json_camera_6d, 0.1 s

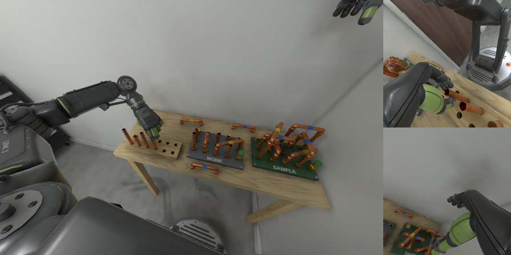R 341 -243 271, 0 68 73, 36 -69 63, 96, tips 15 -12 123, 21 106 124, 4 106 125, -13 107 122, -28 104 102. L -179 38 567, 3 70 72, -72 -48 50, 18, tips 15 -31 125, 24 -63 126, 6 -64 125, -10 -40 66, -22 -39 59. Base. Camera 557, 0 -68 -74
{"right": {"position": [0.341, -0.243, 0.271], "rotation": [-0.935, -0.260, 0.243, 0.356, -0.686, 0.635], "gripper": 0.096, "thumb": [0.015, -0.012, 0.123], "index": [0.021, 0.106, 0.124], "middle": [0.004, 0.106, 0.125], "ring": [-0.013, 0.107, 0.122], "little": [-0.028, 0.104, 0.102]}, "left": {"position": [-0.179, 0.038, 0.567], "rotation": [-0.694, 0.529, -0.489, -0.720, -0.485, 0.497], "gripper": 0.018, "thumb": [0.015, -0.031, 0.125], "index": [0.024, -0.063, 0.126], "middle": [0.006, -0.064, 0.125], "ring": [-0.010, -0.040, 0.066], "little": [-0.022, -0.039, 0.059]}, "base": [0.000, 0.000, 0.000]}

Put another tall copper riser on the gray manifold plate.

{"right": {"position": [0.341, -0.243, 0.271], "rotation": [-0.935, -0.260, 0.243, 0.356, -0.686, 0.635], "gripper": 0.096, "thumb": [0.015, -0.012, 0.123], "index": [0.021, 0.106, 0.124], "middle": [0.004, 0.106, 0.125], "ring": [-0.013, 0.107, 0.122], "little": [-0.028, 0.104, 0.102]}, "left": {"position": [-0.179, 0.041, 0.570], "rotation": [-0.694, 0.533, -0.485, -0.720, -0.488, 0.494], "gripper": 0.008, "thumb": [0.015, -0.036, 0.124], "index": [0.024, -0.055, 0.125], "middle": [0.007, -0.059, 0.125], "ring": [-0.010, -0.040, 0.066], "little": [-0.022, -0.039, 0.059]}, "base": [0.000, 0.000, 0.000]}
